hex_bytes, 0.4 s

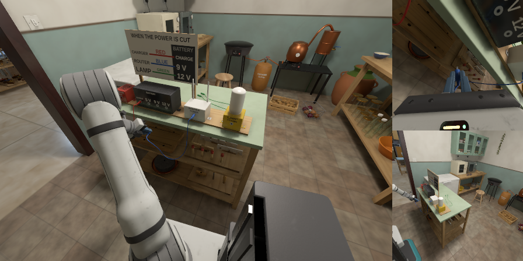R -271 570 667, 43 70 57, 74 -64 21, 11. Base. Head -75 40. Camera 1369, 0 64 76, 100 0 0

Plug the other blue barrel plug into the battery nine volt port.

A0E92267D88C89ABA9FFF800800800800800
